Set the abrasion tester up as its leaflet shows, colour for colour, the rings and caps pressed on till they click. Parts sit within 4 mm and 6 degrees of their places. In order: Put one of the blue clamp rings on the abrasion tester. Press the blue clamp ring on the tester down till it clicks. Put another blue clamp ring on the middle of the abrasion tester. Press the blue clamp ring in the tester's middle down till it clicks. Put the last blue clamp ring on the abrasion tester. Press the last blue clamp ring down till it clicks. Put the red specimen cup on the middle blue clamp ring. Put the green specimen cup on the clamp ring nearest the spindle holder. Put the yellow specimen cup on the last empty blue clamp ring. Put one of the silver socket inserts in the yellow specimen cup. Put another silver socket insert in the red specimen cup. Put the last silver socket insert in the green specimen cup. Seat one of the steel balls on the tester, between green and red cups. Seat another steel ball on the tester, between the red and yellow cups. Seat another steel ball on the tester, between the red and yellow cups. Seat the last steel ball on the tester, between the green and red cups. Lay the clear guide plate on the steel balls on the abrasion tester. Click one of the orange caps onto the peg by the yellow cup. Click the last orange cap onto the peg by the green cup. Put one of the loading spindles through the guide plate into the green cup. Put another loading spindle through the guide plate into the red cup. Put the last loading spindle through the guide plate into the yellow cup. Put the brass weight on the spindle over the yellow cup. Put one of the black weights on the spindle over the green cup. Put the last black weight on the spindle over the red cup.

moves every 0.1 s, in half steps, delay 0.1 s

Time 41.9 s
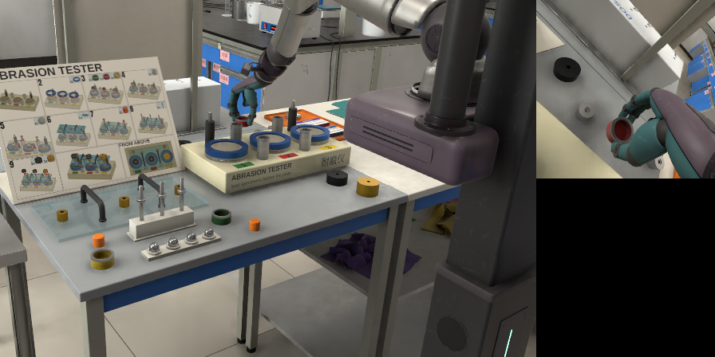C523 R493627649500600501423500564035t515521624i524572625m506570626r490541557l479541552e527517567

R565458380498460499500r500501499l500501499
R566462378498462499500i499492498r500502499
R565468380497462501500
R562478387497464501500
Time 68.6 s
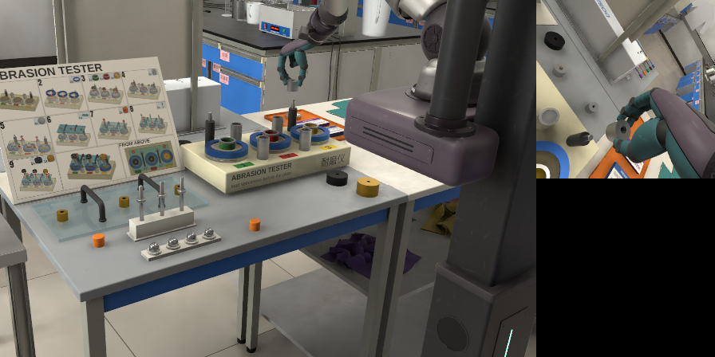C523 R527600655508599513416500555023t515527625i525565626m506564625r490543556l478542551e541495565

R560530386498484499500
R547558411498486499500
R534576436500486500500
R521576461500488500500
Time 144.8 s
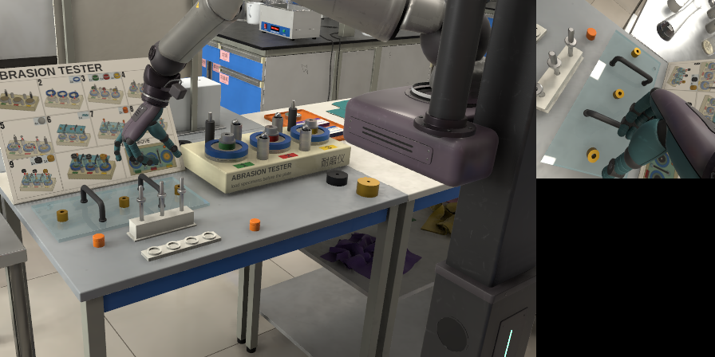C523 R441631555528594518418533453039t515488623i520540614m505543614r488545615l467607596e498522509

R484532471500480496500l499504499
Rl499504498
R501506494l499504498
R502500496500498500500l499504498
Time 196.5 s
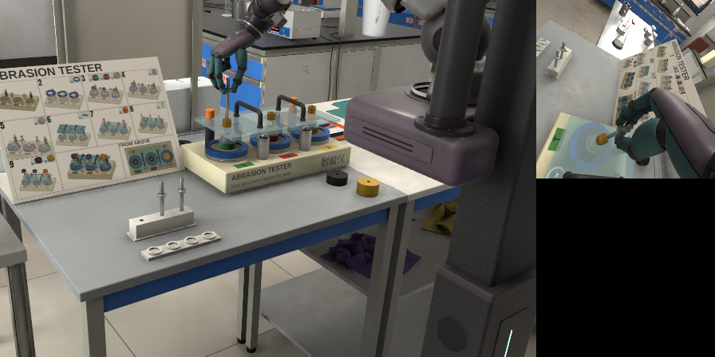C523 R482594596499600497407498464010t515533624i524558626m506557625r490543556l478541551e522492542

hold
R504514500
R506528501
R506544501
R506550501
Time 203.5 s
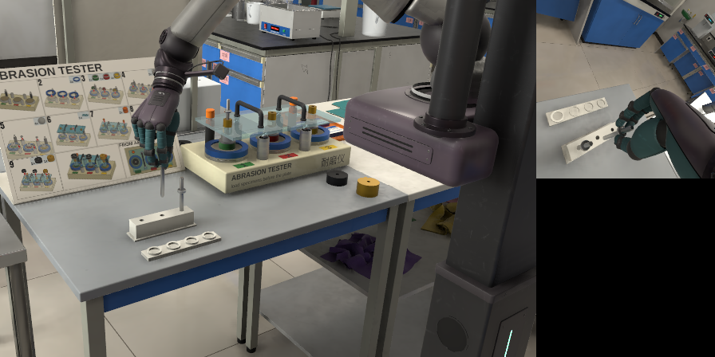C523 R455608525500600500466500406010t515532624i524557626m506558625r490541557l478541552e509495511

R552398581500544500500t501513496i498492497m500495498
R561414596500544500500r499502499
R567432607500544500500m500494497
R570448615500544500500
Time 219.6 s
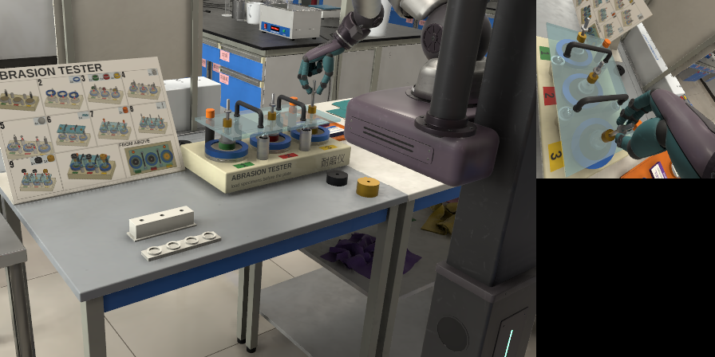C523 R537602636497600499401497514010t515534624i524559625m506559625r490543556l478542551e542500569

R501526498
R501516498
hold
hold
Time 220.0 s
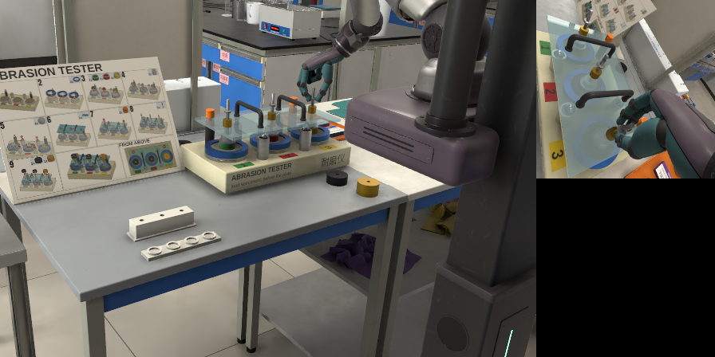C523 R537607636497600500401497514009t515535624i524559625m506559625r490543556l478542551e542503571

hold
R501500498t501506498i499496499m500498499
R501498498t501500500i500500501m500499500
Rt500498500i500502500m500502500
R501494498t500496500i500504500m500504500
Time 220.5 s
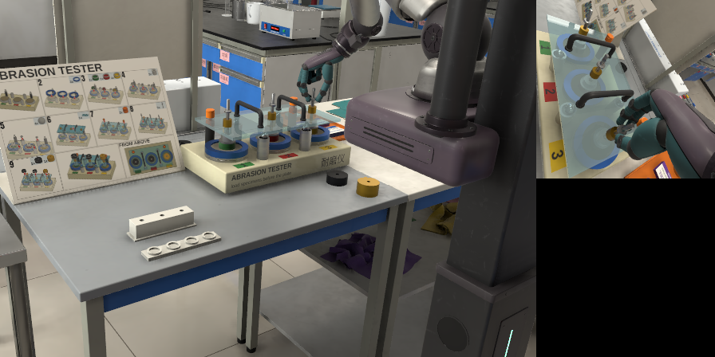C523 R537607636497600500401497514012t515533624i524560626m505560625r490543556l478542551e542503571

R503478499t500490500i500511499m500512500r500499502l500499501
R504456495t500477500i500523500m500523500r501496503l501498505
R514442478500498500500t500475500i500524500m500525500r500499505l500499504
R526442455500494500500t500482500m501517500r500499503l501498504
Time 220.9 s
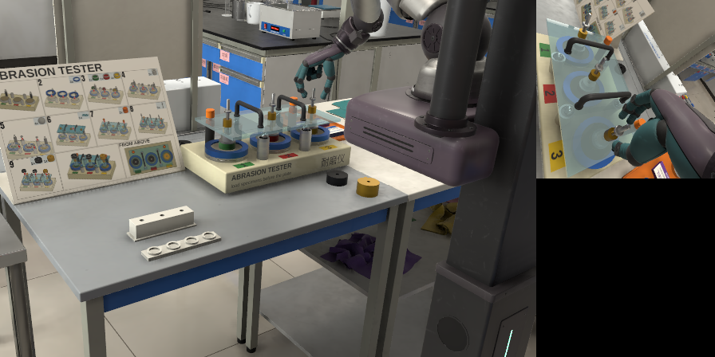C523 R538602635497600500401497513054t515513624i524582625m506581625r490540559l478540554e542500569

R545470426501492498500t500492500r500501505l501499504
R560504402501490498500l501499504
R569534386499488497500r500501503e503478484
R572548379498488499500r500500502e505488493
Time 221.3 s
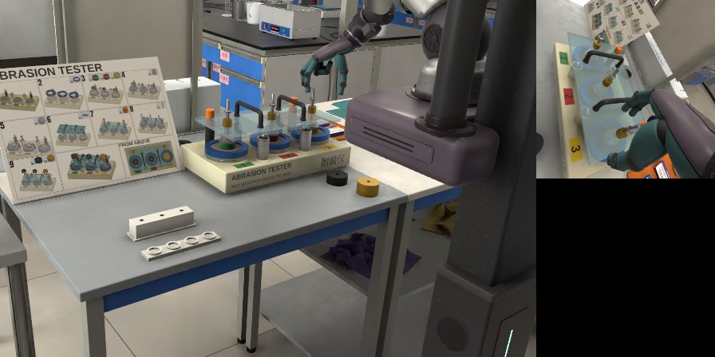C523 R544599625498600500400498510069t515505624i524588625m506589625r490541564l479539558e543494565

R573552375498488499500l500500501
R573552375499488497500
R573556375499488497500r500499501
R573560377499488497500
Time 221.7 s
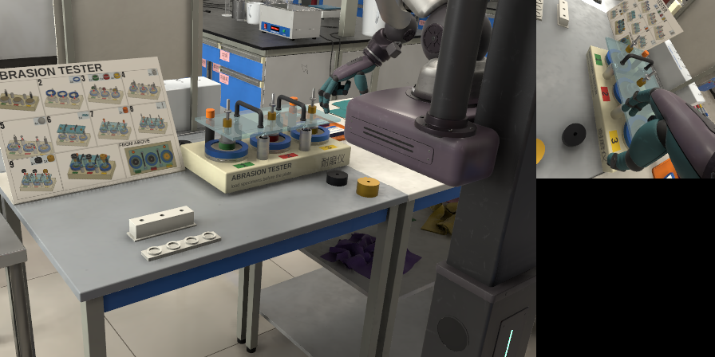C523 R555607606498600500400498503069t515505624i524588625m506589625r490541565l479539560e544492564

R570574384499488497500
R562586396501488498500
R550596415501488498500
R537598435500488500500
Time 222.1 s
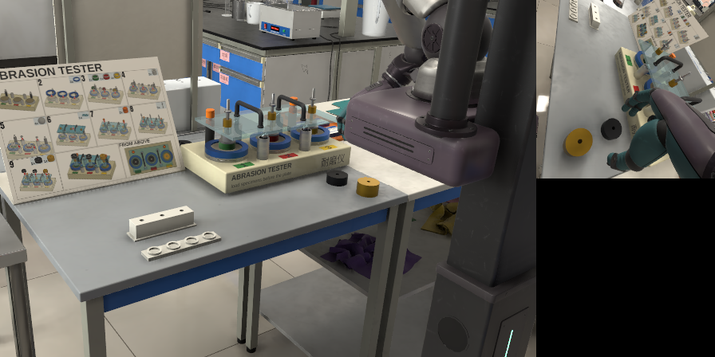C523 R565619588499600500400499497069t515505624i524588625m506589625r490540566l479539560e547496569

R523592457498490499500
R515578476e504572541
R508554486500496500500
hold
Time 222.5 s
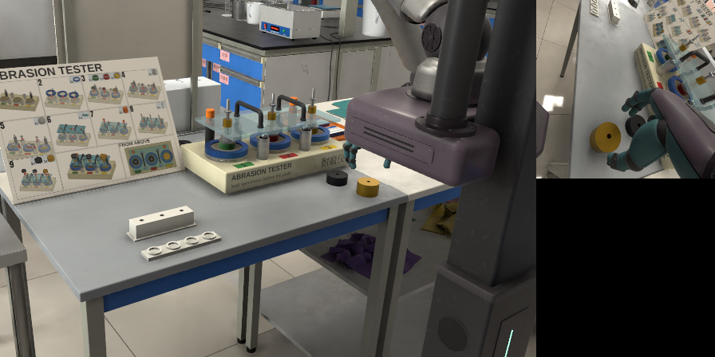C523 R569634582500600499400500492069t515505624i524588625m506589625r490540566l479539560e550509579

hold
R501502498
hold
hold
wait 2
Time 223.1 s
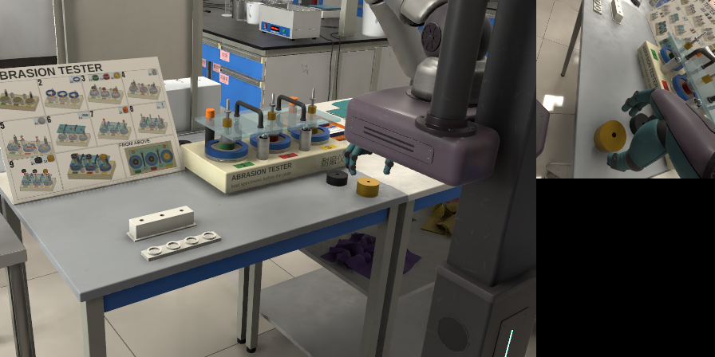C523 R569635582500600500400500491069t515505624i524588625m506589625r490540566l479539560e550511579

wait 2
R500516500t500505500i500494500m500495500
R500532500501500498500
R502546501i500494500m500495500
R502546501t500504500i500495500m500495500
R502538501t500504500i500495500m500495500
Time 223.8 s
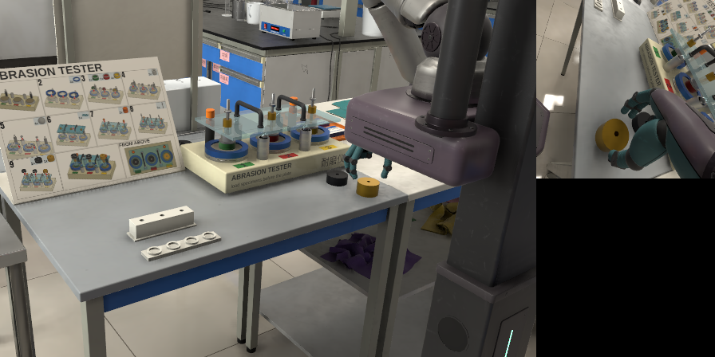C523 R569640582500600500400500491059t515509624i524582625m506583625r490540566l479539560e550516581

R501528498t500504500i500495500m500495500
R501516498t500504500i500495500m500495500
Rt500504500i500495500m500495500
Rt500504500i500501500m500496500
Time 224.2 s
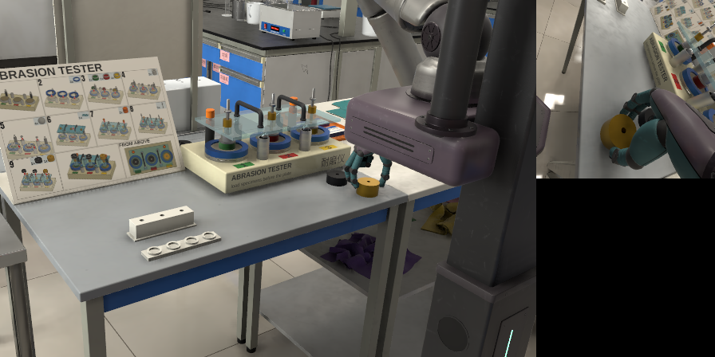C523 R569644582500600500400500491048t515513624i524576625m506577625r490540566l479539560e550519583

Ri500499500m500499500
Rt501512499i499495500m500496499r500500498l500501498
Rt501519497i499490499m500492498r500500497l501500497
Rt501520496m499491497r500500497l501500497
Rt502521496i499489498m499489497r500500497l501501497
Rr500500497l501500497
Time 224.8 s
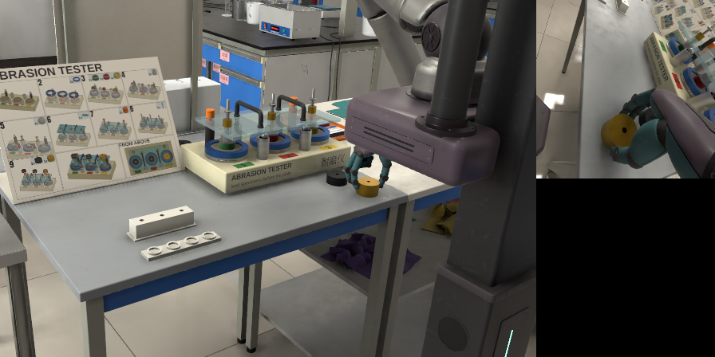C523 R569645582501600500400501491045t515516624i524575626m506576625r490540562l479539556e551519583

Rr500500497l500500498
R501498498i499489498r500500497l500500498
R501482498
R500462500500502500500r500501498l500501498
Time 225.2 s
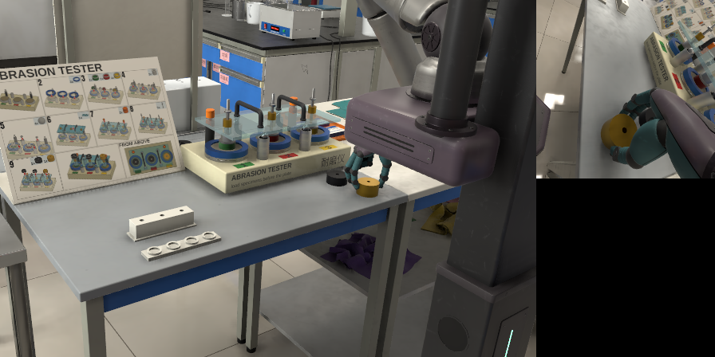C523 R569644582501600500400501491045t515516624i524575625m506576625r491540559l479540553e550519582

R496428505500504500500
R490400513500508500500
R480376526500512500500t501521496m500490498r499501499l500501499
R468368543500514500500
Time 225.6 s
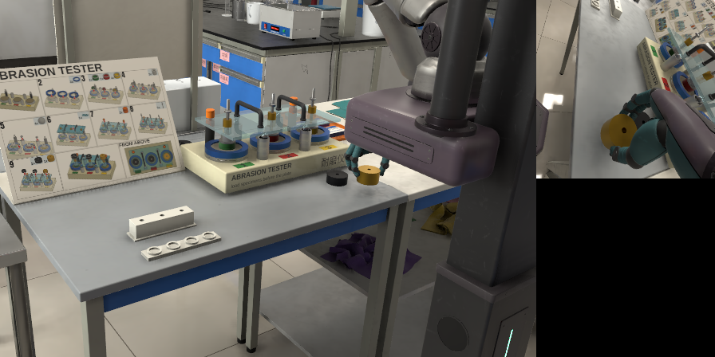C523 R568632584501600500400501495045t515516624i524575625m506576625r490541557l479541552e549507577

R456372562500514500500e474402424
R446380575500514500500r500501499l500501499
R438394589500516500500
R432402597500516500500
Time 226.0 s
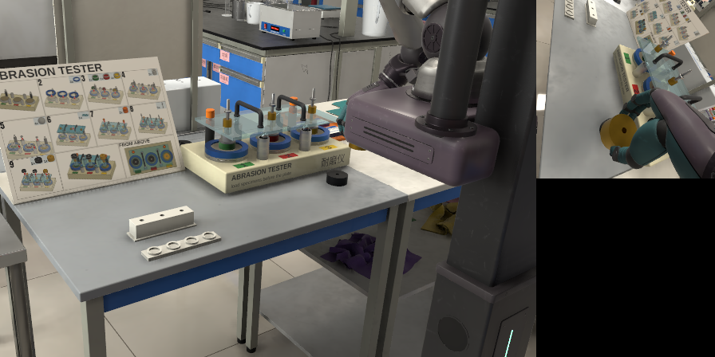C523 R560614594501600500400501502045t515516624i524575625m506576625r490542556l478542551e545493566

R427412604500516500500
R425418607500514500500
R422422610502516501500
R422422610502516501500
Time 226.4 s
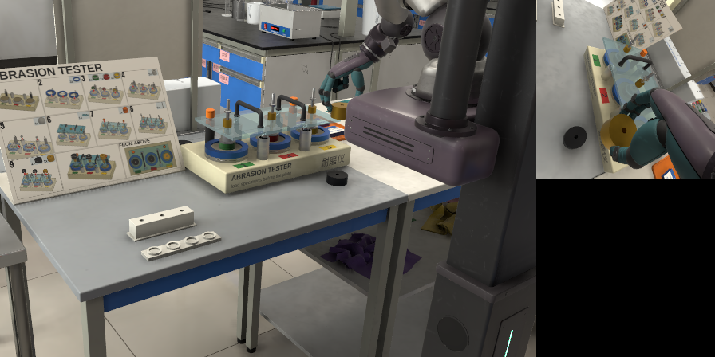C523 R549601611501600499401501510045t515516624i524575625m506576625r490542556l478542551e542488560

R423424608501516503500
R424424606501514503500
R430434601502514501500
R437446590502512501500
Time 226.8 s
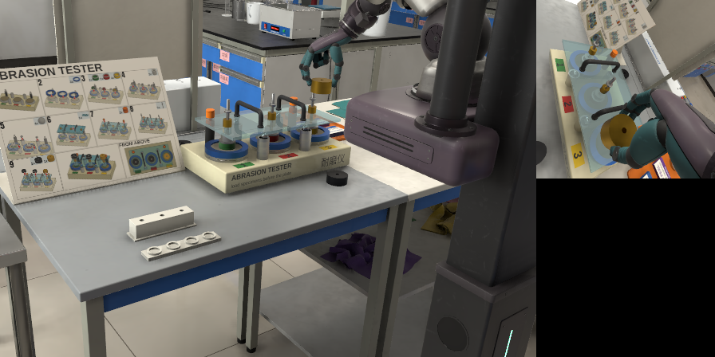C523 R537590628500600499402501518045t515516624i524575625m506576625r490542556l478542551e540489559

R453476569502510501500t500521496r500501499
R466504549502508501500
R482516527
hold
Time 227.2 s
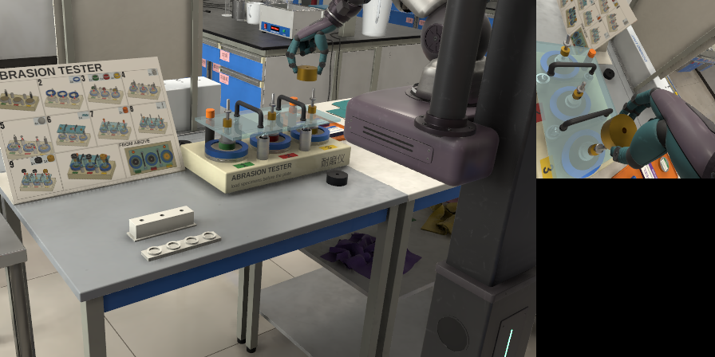C523 R531589638501600500403501523045t514516624i524575625m506576625r490543555l478542551e538493561

hold
hold
hold
R503496497
R509498495
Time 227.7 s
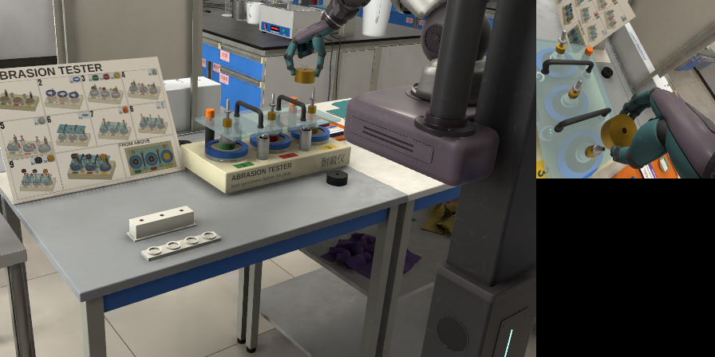C523 R530590638500600500403500523045t514516624i524575625m506576625r490543555l478542551e538494562

R511500494
R516500494
R517500492
R517500492
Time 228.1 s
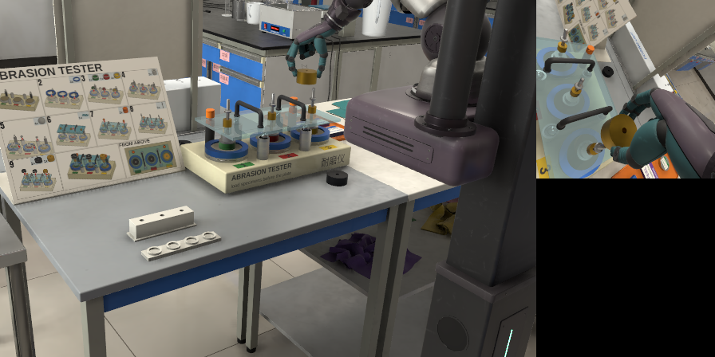C523 R532591638500600500403500523045t514516624i524575625m506576625r490543555l478542551e539494562

R517500492502500501500
R514500493
R514500493
R515502491
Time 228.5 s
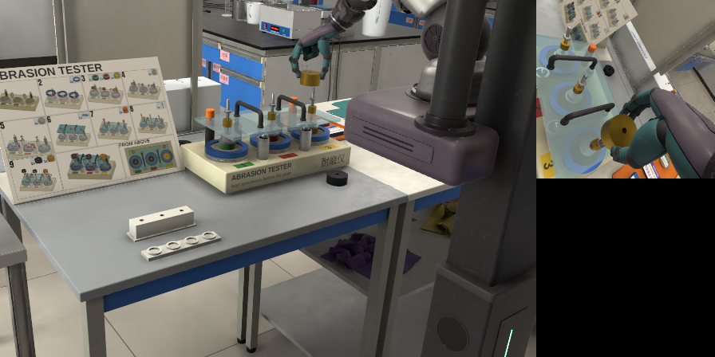C523 R534591637500600501403500523045t514516624i524575625m506576625r490543555l478542551e539493562

R517502492
R516504494
R511504496
R508508497
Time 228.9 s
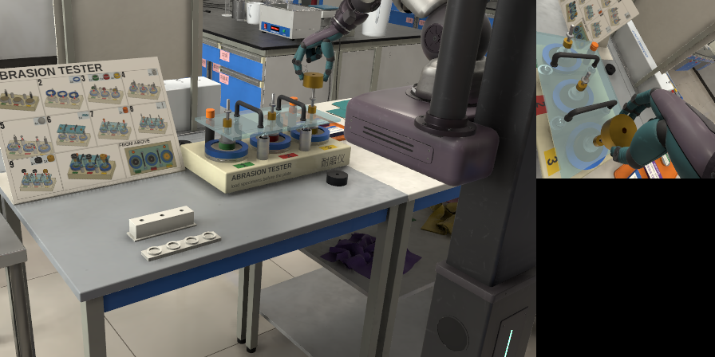C523 R536593636500600501403500523045t514516624i524575625m506576625r490543555l478542551e540493563

R503510497
R503510497
R503510499
R503510499
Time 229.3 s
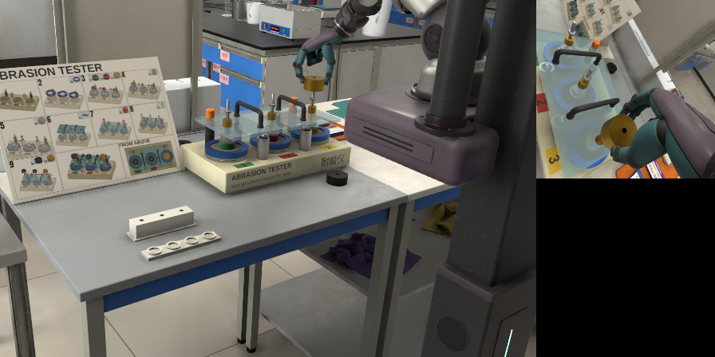C523 R536595636500600501403500523045t514516624i524575625m506576625r490543555l478542551e540494564

R501510498
R501512498
R501512498
R502512496t502521496m500489497
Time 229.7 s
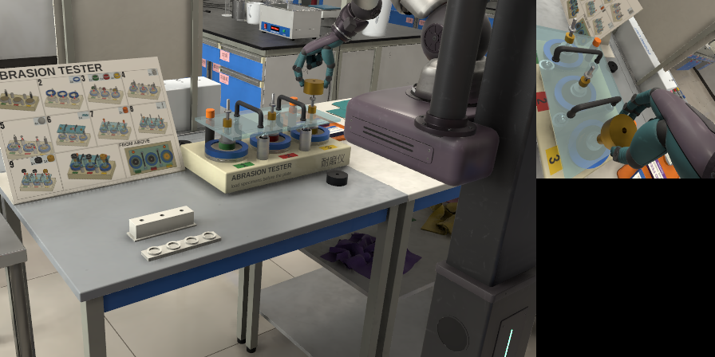C523 R536597636500600501403500523045t514516624i524575625m506576625r490543555l478542551e540496565

R501512498
R501510498
R501510498
hold
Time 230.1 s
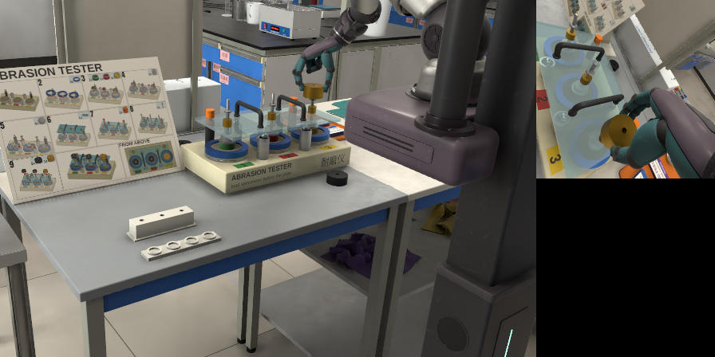C523 R537600636500600501403500523045t515516624i524575625m507576625r490543555l478542551e540497565

hold
hold
R502504501t501515498i499492499m499492498
R501508503t500504500i500498500m500498500
Rt500499500i500501500m500501500
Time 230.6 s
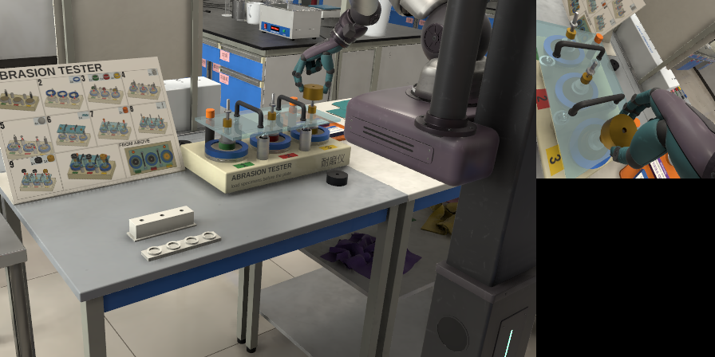C523 R536600636500600501403500523045t515515624i524575626m506576625r490543555l478542551e540497566

Rt500498500i500503500m500503500
hold
Rt500499500
hold
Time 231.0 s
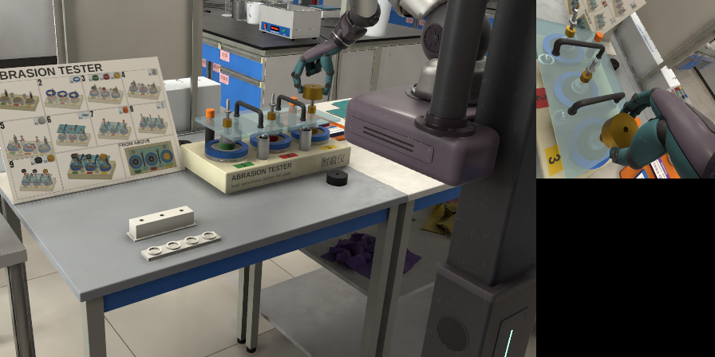C523 R536602636500600501403500523050t515513625i524578626m506579626r490543555l478542551e540498566

Rt500501500i500501500r500499502l500499501
Rt500496500i500507500m500506500r500498506l501497503
R501496498t500492500i500511500m500510500r500499504l500498504
R501492498r500499507l501498504
R501476498l500499505
